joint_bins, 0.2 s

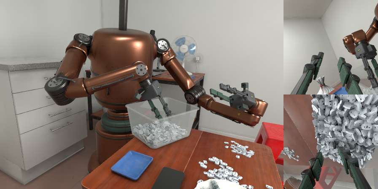R joints 65 28 -53 110 -123 79 131, 486 130 697, 16 47 -87, -72 -55 -43, 42. L joints 35 31 15 56 -46 107 -125, 610 324 852, 3 -93 37, -77 -25 -58, 40. Torso joints 205. Camera 1235 -217 1022, -93 28 -25, 28 96 2

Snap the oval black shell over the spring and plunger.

129 129 129 130 130 130 129 78 128 128 128 128 128 128 128 74 128
